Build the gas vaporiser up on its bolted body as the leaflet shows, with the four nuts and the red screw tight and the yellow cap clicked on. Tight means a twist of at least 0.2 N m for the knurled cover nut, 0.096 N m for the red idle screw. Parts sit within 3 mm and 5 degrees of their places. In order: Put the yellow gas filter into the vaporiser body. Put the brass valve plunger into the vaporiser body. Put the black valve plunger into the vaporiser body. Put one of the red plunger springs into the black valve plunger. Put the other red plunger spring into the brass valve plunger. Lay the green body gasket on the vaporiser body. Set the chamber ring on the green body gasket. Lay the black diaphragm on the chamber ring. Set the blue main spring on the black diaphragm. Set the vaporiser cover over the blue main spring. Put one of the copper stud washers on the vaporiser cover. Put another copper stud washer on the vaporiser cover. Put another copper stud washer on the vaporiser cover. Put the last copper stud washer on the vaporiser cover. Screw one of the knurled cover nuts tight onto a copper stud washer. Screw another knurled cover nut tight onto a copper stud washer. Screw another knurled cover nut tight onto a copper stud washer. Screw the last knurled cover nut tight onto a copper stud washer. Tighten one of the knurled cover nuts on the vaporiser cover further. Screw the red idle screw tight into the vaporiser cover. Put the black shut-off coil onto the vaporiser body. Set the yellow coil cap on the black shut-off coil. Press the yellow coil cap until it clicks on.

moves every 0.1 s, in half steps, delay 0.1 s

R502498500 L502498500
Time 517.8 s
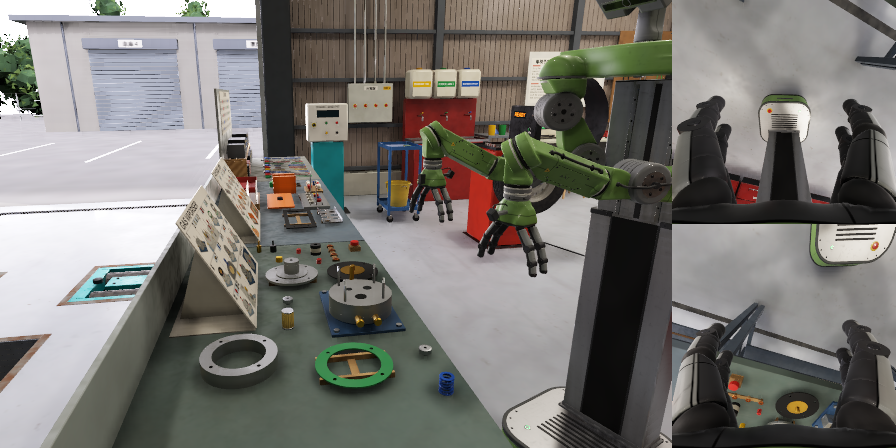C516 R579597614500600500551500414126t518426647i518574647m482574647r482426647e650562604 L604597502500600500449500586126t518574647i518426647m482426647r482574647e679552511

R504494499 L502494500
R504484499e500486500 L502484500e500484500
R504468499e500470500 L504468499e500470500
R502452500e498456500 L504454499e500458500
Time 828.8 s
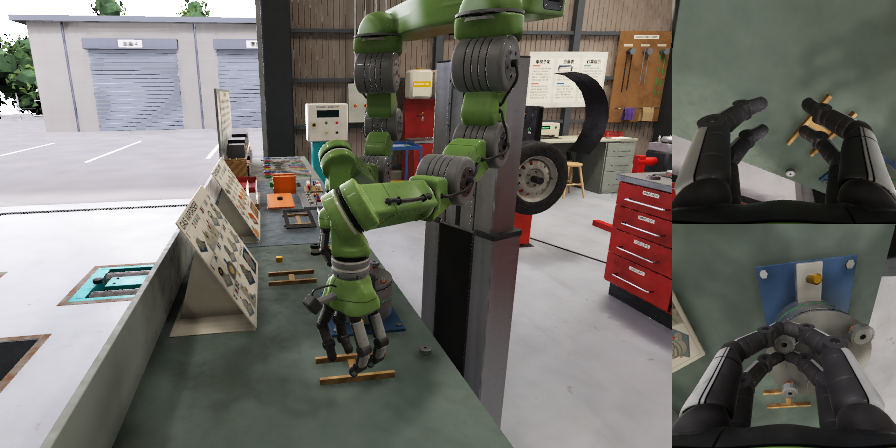C516 R502601510500600500599500488000t518495646i518506646m482506646r482495646e529558580 L507606415500600500435500576037t519527646i518474647m482474647r482527646e557543474

R500500502502620500500t500512494i500483491m500483492r500515492
R500500502500620500500t500513493i500481490m500482490r500517490
R500498502500618500500
R501498504500618500500r500517491
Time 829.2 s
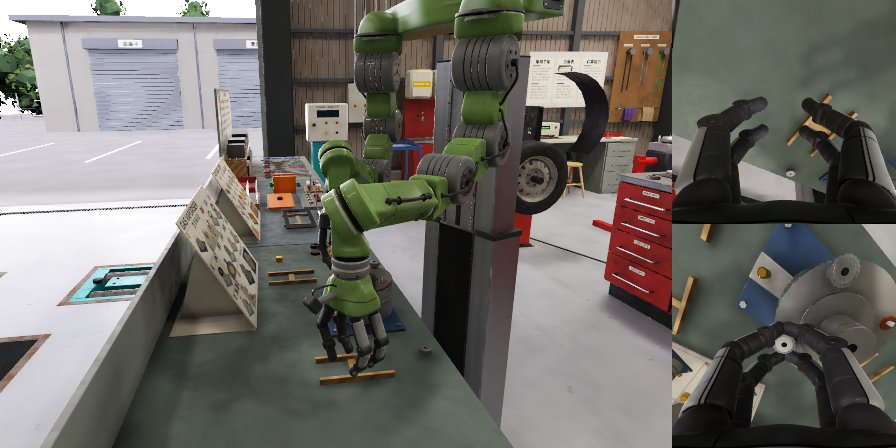C516 R502601510500600500565500424000t519495646i518505646m482506646r482495646e528559580 L507606415500600500435500576037t519527646i518474647m482474647r482527646e557542474

R500500502500618500500
R502498502500618500500e499506496
R500498502500618500500
R501498504500618500500m500484492e500502498
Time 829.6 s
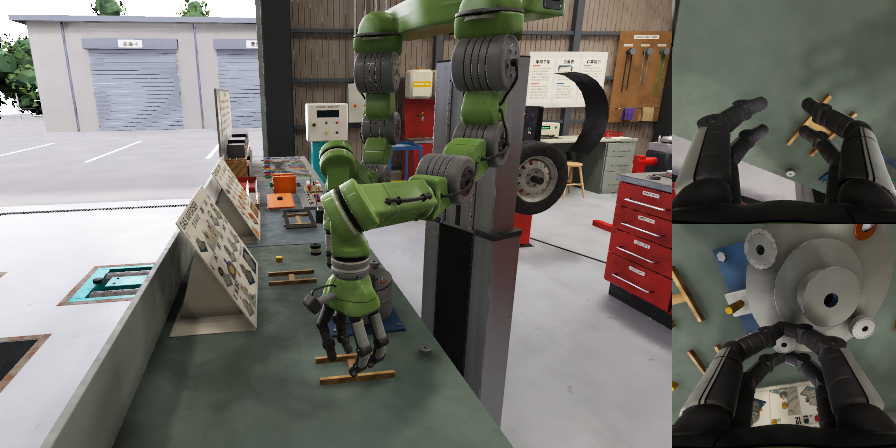C516 R502601510500600500487500401000t519496646i518503645m482504645r482497645e528562579 L507606415500600500435500576037t519527646i518474647m482474647r482527646e557542474

R500498502500618500500
R501498504500618500500
R501498504498618500500m500483491
R500498502498594500500
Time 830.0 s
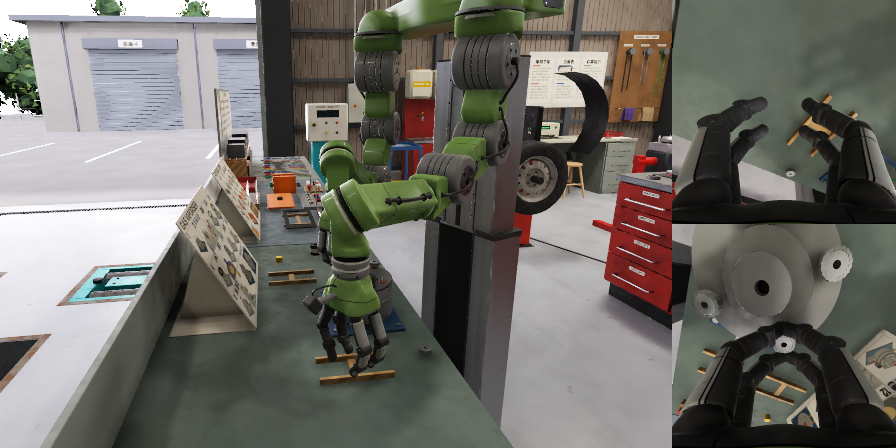C516 R502601510500600500417500444000t519496646i518503645m482505645r482498644e528564578 L507606415500600500435500576037t519527646i518474647m482474647r482527646e557542474

R500498502500548500500
R500498502500514500500
Rt500511495i500487493m500486493r500512494
Rt500509496i500490495m500489495r500509496
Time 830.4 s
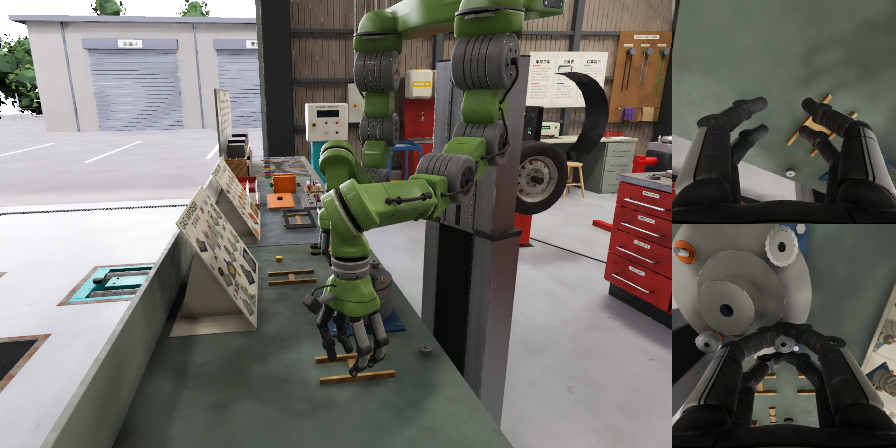C516 R502601510500600500401500483000t519496646i518502645m482504645r482497645e528565578 L507606415500600500435500576037t519527646i518474647m482474647r482527646e557542474

R501496504t500507496i500492495m500491495r500508496
R501494504t499501499i500498499m500497498r500501499
R500490502500476500500t499495500i500506501m500505500r500494501
R500486502500432500500t499492501i500509502m500508502r500492502
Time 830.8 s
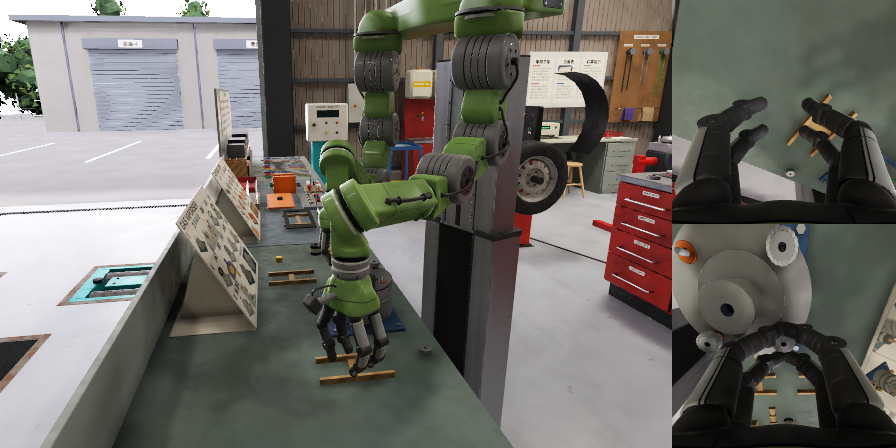C516 R502601510500600500401500483000t519496645i518503645m482504645r482497645e528565578 L507606415500600500435500576037t519527646i518474647m482474647r482527646e557542474

R503484504500398500500t500492501i500509502m500509502r500492502e501472504
R503488504500384500500t500494501r500494501e504464507 Le498506498
R501492504500384500500t500499500i500502500m500502500r500498500e504464507
R500496502500384500500t500501500e501472506
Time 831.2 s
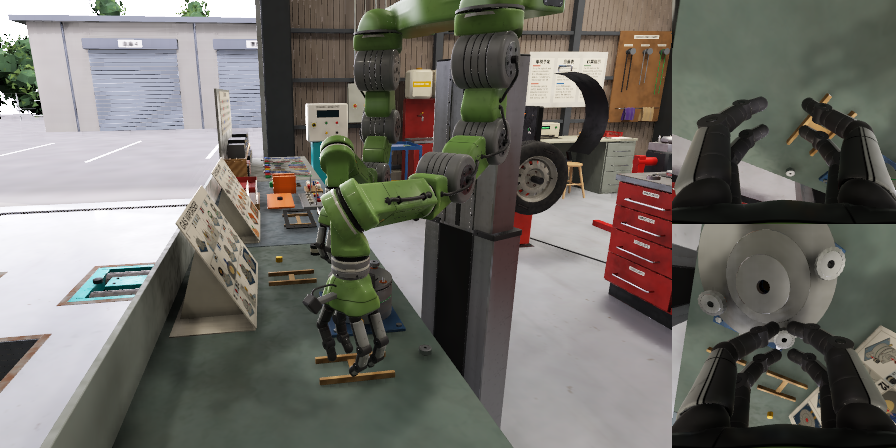C516 R502598510500600500430500429008t519487647i518512647m482512647r482488647e528560579 L507606415500600500435500576037t519527646i518474647m482474647r482527646e557542474

R500498502500384500500i500499500m500499500r500501500
R500500502500384500500
R500500502500384500500
R502498502500384500500
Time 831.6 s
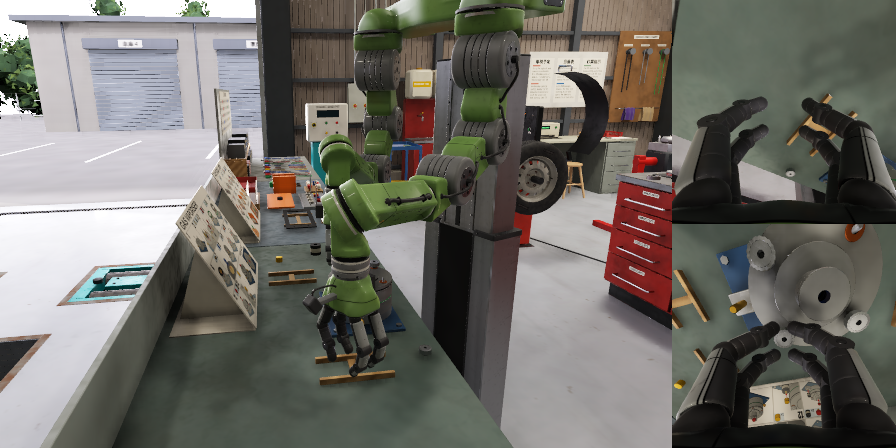C516 R502598510500600500505500400007t519488647i518512647m482512647r482488647e529555580 L507606415500600500435500576037t519527646i518474647m482474647r482527646e557543474

R503498504500384500500
R500498502500384498500
R500500502500384498500
R500498502498384500500e501476504
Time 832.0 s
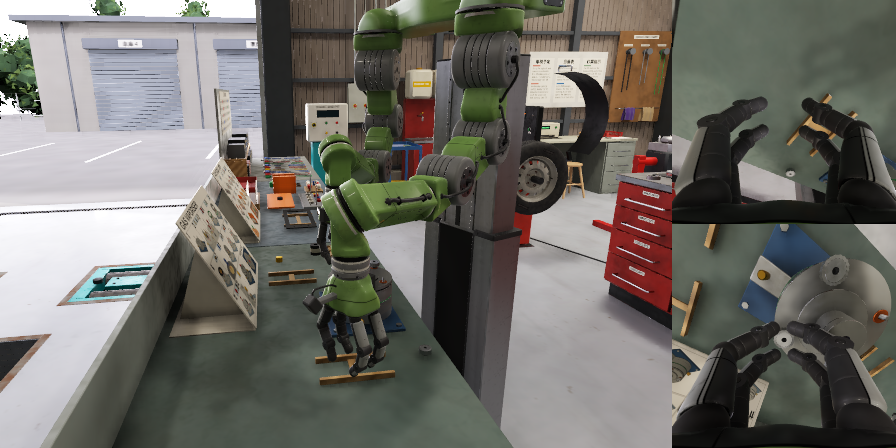C516 R502598510500600501577500436007t519488647i518511647m482512647r482488647e529552581 L507606415500600500435500576037t519527646i518474647m482474647r482527646e557543474

R501500504498384500500
R501498504500384500500
R500498502500384500500
R502498502498384500500
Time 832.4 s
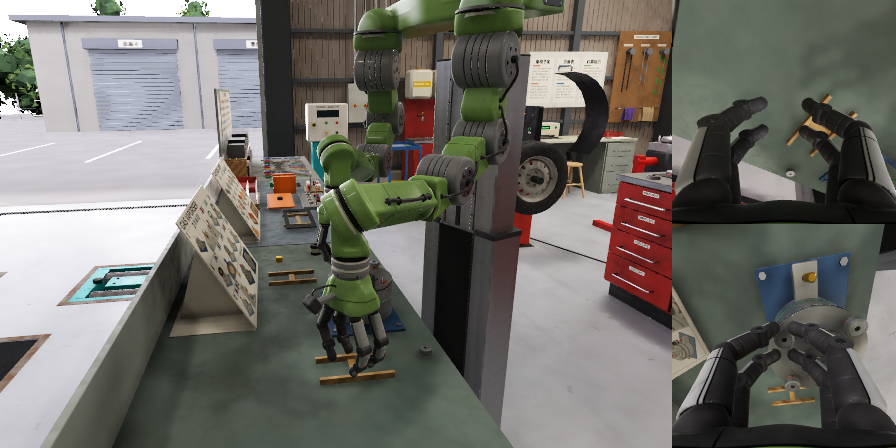C516 R502598511501600501599499513007t519488647i518511647m482512647r482488647e529548581 L507606415500600500435500576037t519527646i518474647m482474647r482527646e557543474

R502500502498384500500
R500500502500384502500
R500498502500384500500
R501498504500384500500
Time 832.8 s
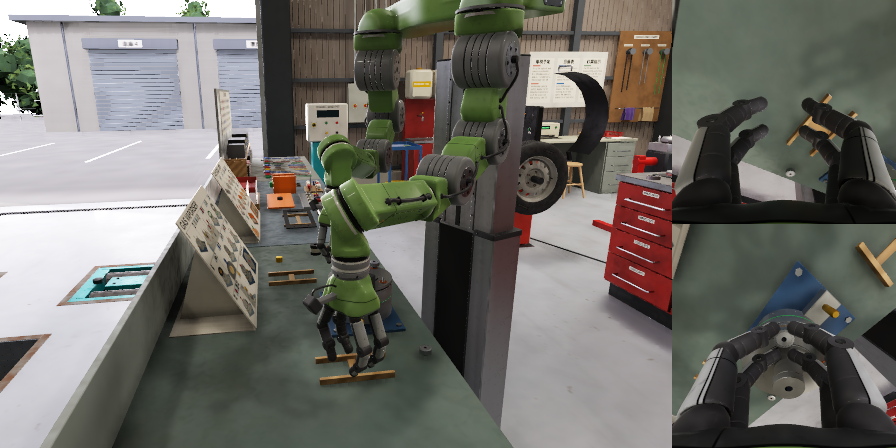C516 R502598510500600501557499582007t519488647i518511647m482512647r482488647e529544582 L507606415500600500435500576037t519527646i518474647m482474647r482527646e557543474

R501498504498384500500e500496502
R502500502498384500500
R500500502500384500500e500500500
R500498502500384500500e500500498
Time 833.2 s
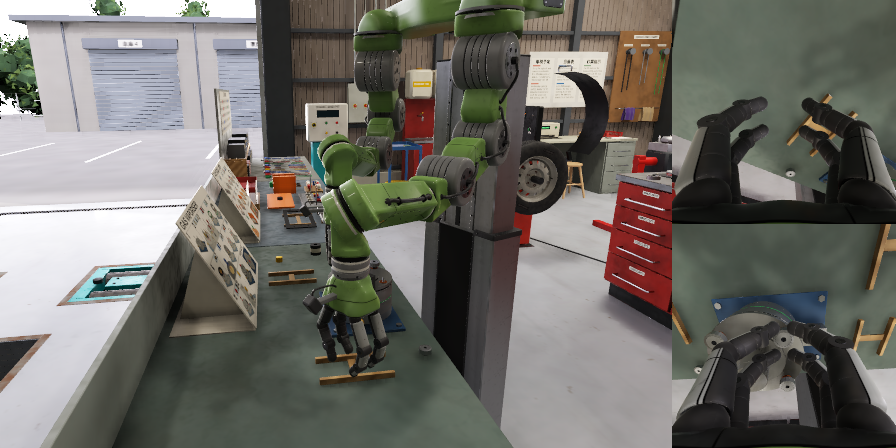C516 R502598510500600500478500598007t519488647i518511647m482512647r482488647e529543582 L507606415500600500435500576037t519527646i518474647m482474647r482527646e557543474

R500502502500384500500
R500508502500384500500e500502502
R503514504500384500500e500504502 Le498494498
R503514504500384500500
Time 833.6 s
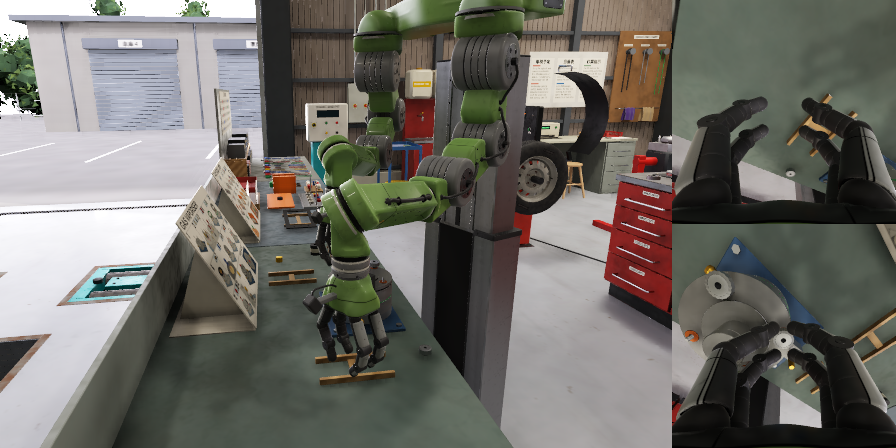C516 R502598510500600500413500550007t519488647i518511647m482512647r482489647e529542582 L507606415500600500435500576037t519527646i518474647m482474647r482527646e557543474

R500510502500408500500
R501506504500452500500
hold
hold
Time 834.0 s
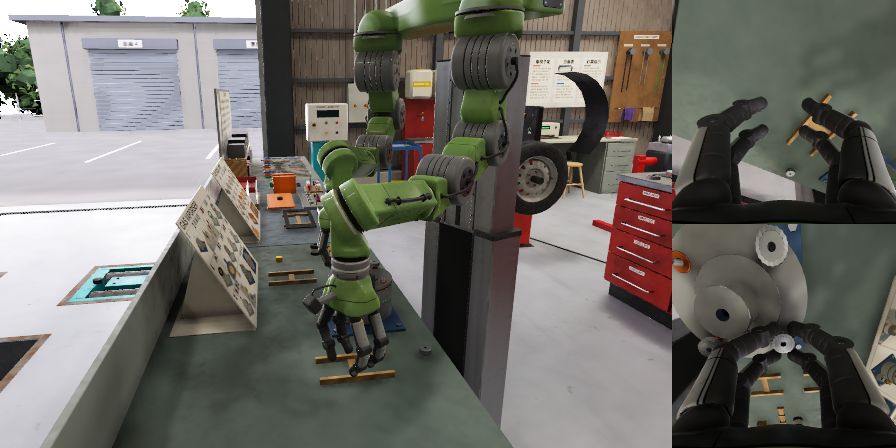C516 R502601511500600500400500490006t519489646i518511647m482512647r482489647e530542583 L507606415500600500435500576037t519527646i518474647m482474647r482527646e557543474

hold
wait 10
Rt500503500i500496500m500497500r500504500
Rt500505500i500494500m500495500r500505500
Ri500494500m500495500r500506500
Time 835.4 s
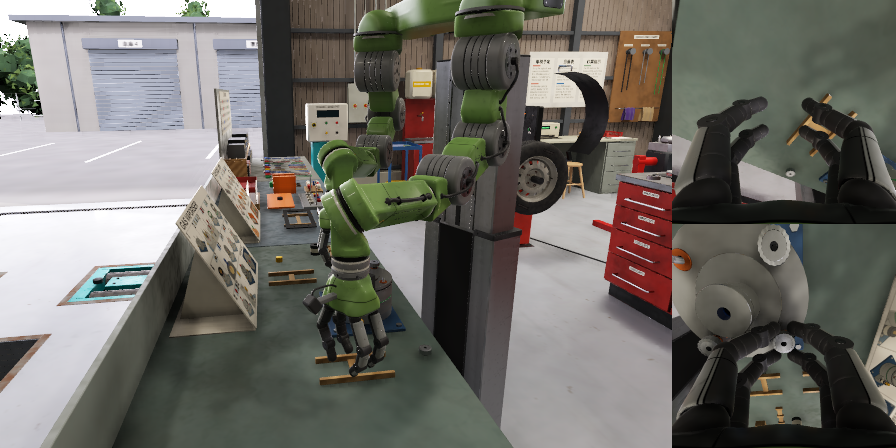C516 R502601511500600500400500490005t519489646i518511647m482511647r482489647e530542583 L507606415500600500435500576037t519527646i518474647m482474647r482527646e557543474

R500500502t500505500i500499499m500495500r500505500
Rt500503499i500493497m500496498r500505498
Rt500508496i500486494m500489495r500512494
R500500502500510500500t500510495i500482492m500485492r500516492
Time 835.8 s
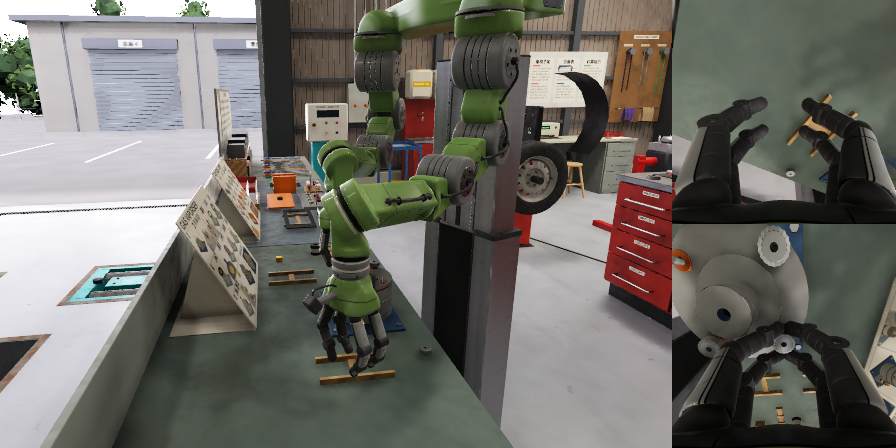C516 R502601510500600500400500490000t519494647i518507647m482507647r482494647e530542583 L507606415500600500435500576037t519527646i518474647m482474647r482527646e557543474

R500500502500552500500
R501498504498596500500
R503498504498620500500t500510495i500484492m500485493r500515492
R502498502500624500500t500512494i500482491m500483492r500517491
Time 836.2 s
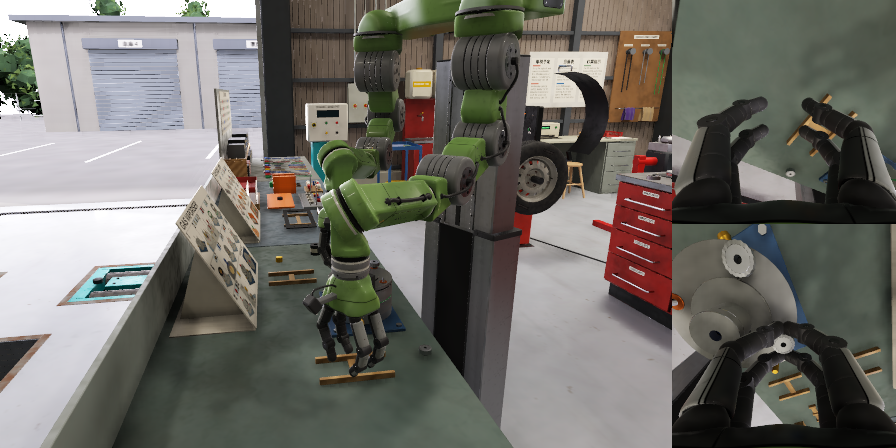C516 R502601510500600500406500535000t519494646i518505646m482506646r482495646e530543583 L507606415500600500435500576037t519527646i518474647m482474647r482527646e557543474

R502498502500622500500t499513494i500480490m500481491r500519490
R500498502500624500500t499514493i500479489m500480490r500520489
R500498502500624500500
R500498502500624500500
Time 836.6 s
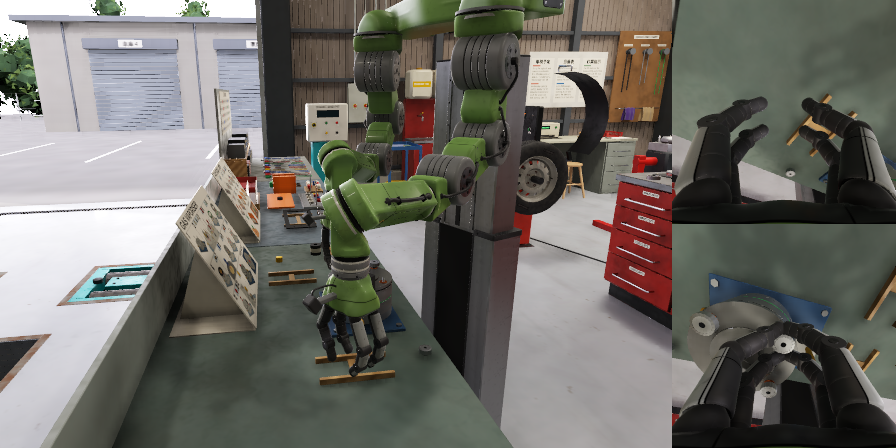C516 R502601511500600500467500594000t519494646i518505647m482506646r482495646e529547582 L507606415500600500435500576037t519527646i518474647m482474647r482527646e557543474

R500498502500624500500
R500498502500624500500
R500498502500624500500
R500498502500624500500
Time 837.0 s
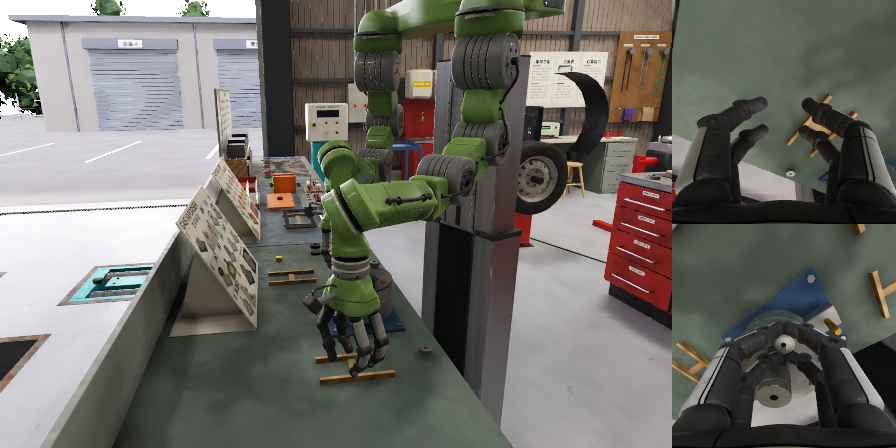C516 R502601510500600500561500579000t519494646i518505647m482506646r482495646e529553581 L507606415500600500435500576037t519527646i518474647m482474647r482527646e557543474

R500498502500622500500
R500498502502624500500
R500498502502622500500
R500498502500624500500
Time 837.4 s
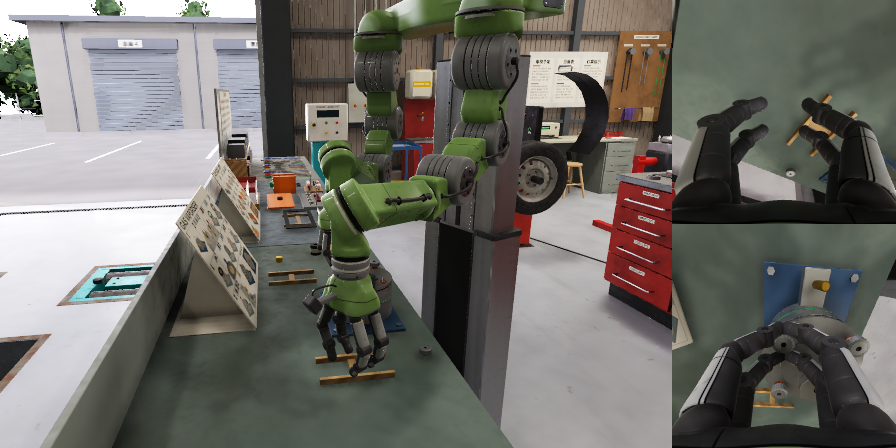C516 R502601510500600500600500504000t519495646i518505647m482505646r482495646e529556580 L507606415500600500435500576037t519527646i518474647m482474647r482527646e557543474

R500498502500624500500
R500500502502624502500t500511495i500482491m500483492r500517492
R501498504502624502500t500513494i500480490m500481490r500519490
R501498504500624500500t500513493i500479489m500480489r500520489
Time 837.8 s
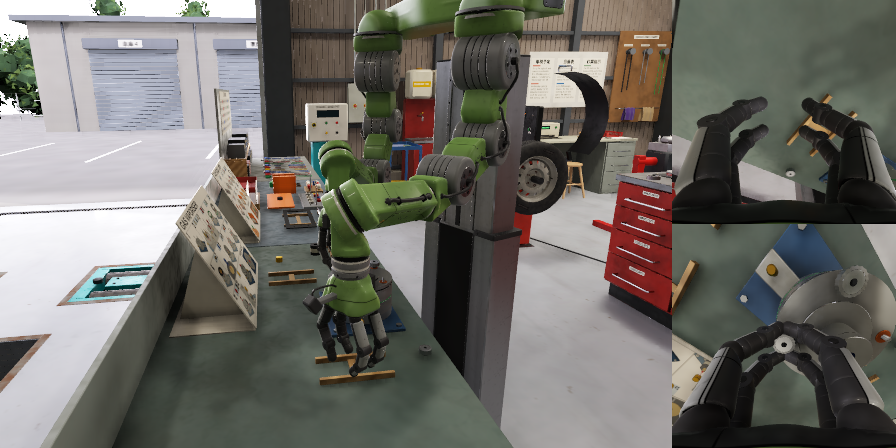C516 R502601510500600500575500434000t519494646i518505647m482506647r482495646e528559580 L507606415500600500435500576037t519527646i518474647m482474647r482527646e557543474

R501500504500624500500
R501498504500622500500e499510496
R501498504500622500500e500502498
R501498504500622500500
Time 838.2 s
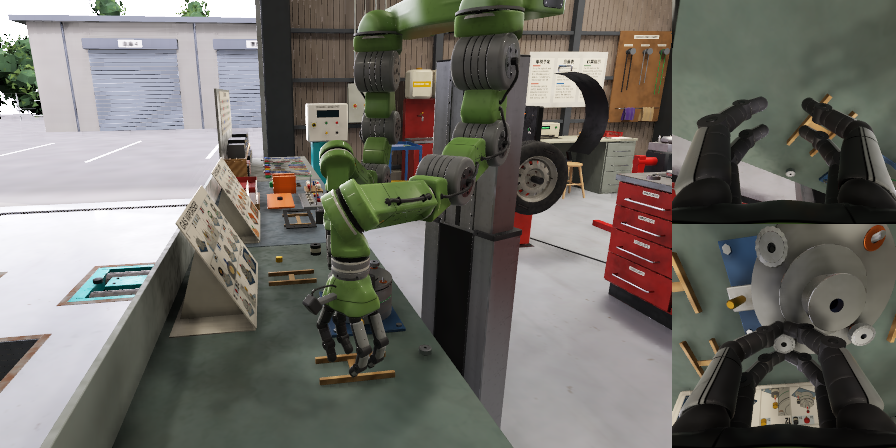C516 R502601510500600500497500400000t519494646i518505647m482506646r482495646e528562579 L507606415500600500435500576037t519527646i518474647m482474647r482527646e557543474

R501498504500624500500e500504498
R501498504500624500500
R501498504500624500500
R500498502500612500500
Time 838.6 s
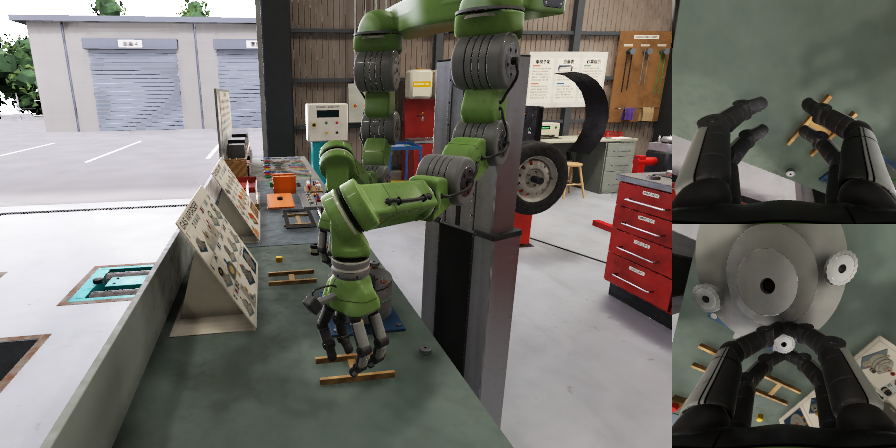C516 R502601510500600500421500439000t519494646i518505647m482506646r482495646e528563579 L507606415500600500435500576037t519527646i518474647m482474647r482527646e557543474

R503498504500570500500
R503498504
Rt499512494i500482490m500483491r500517491
Rt500513494i500481490m500481490r500519490
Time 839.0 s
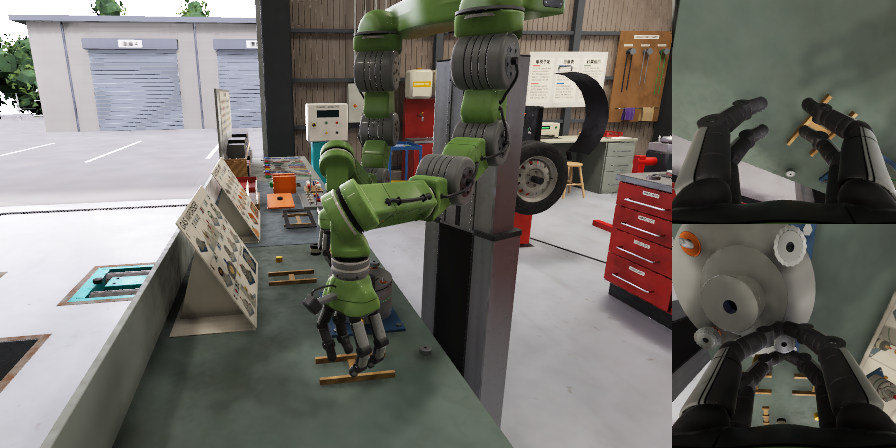C516 R502601510500600500403500476000t519494646i518505647m482506646r482495646e528565578 L507606415500600500435500576037t519527646i518474647m482474647r482527646e557543474

Rt500510496i500485493m500486493r500514493
hold
R500496502t499508496i500488494m500488494r500512494
R500492502t499502498i500495497m500495497r500504497
R500488502498472502500t500496499i500504499m500503499r500496499
R501486504498428500500t500495500i500506500m500505500r500494500
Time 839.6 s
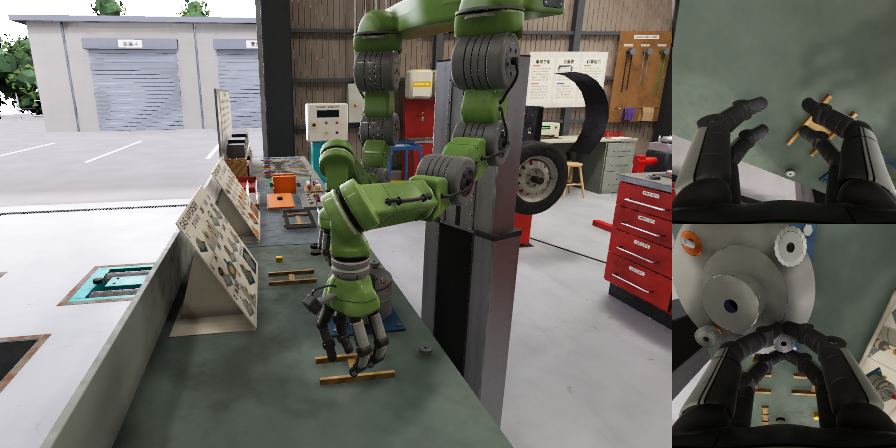C516 R502600510500600500403500475000t519493647i518506647m482506646r482494646e528565578 L507606415500600500435500576037t519527646i518474647m482474647r482527646e557543474

R503486504500396500500e501470506
R501488504500384500500e501464506
R500492502500382500500e501470506
R500498502500384500500e501480504
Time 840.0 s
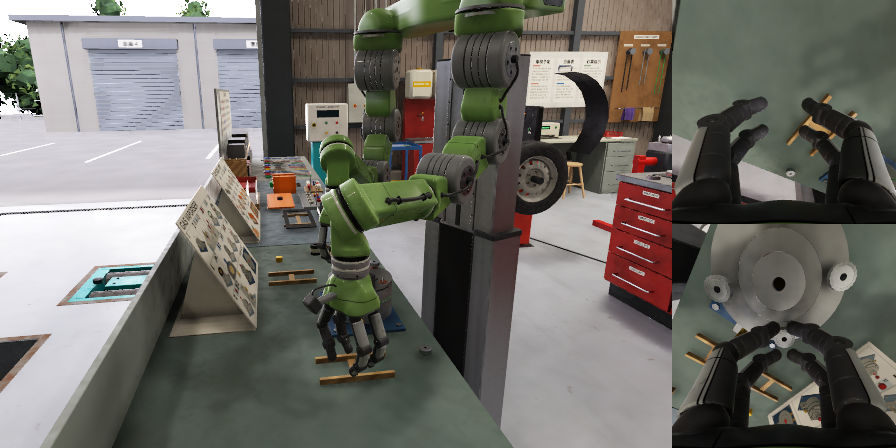C516 R502598511500600500445500417006t519489647i518511647m482511646r482489647e528560579 L507606415500600500435500576037t519527646i518474647m482474647r482527646e557542474

R500498502500384500500
R500498502500384500500
R500498502500384500500
R501500504500384500500
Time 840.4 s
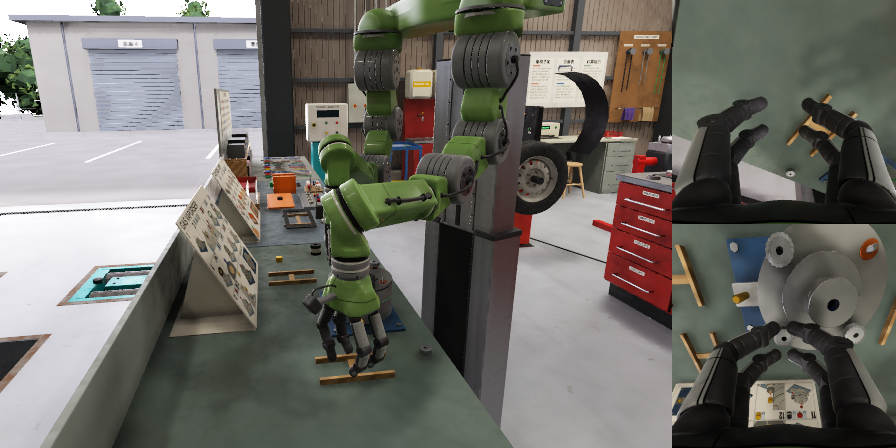C516 R502598510500600500524500403006t519489647i518511647m482511646r482489647e528556580 L507606415500600500435500576037t519527646i518474647m482474647r482527646e557542474

R502500502500384500500
R502500502500384500500
R500498502498384500500
R501498504500384500500e501476506
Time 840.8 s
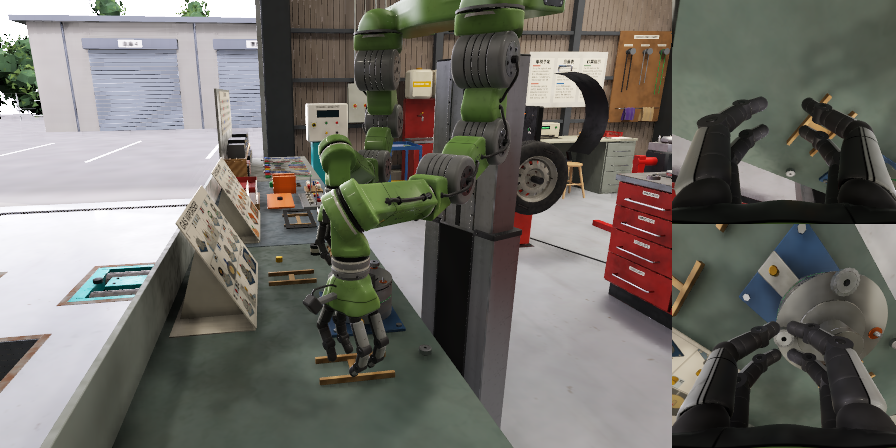C516 R502598510500600500592500462006t519489647i518511647m482511646r482489647e529552581 L507606415500600500435500576037t519527646i518474647m482474647r482527646e557542474

R501500504500384500500
R502500502500384500500
R500498502498384500500
R500498502500384500500
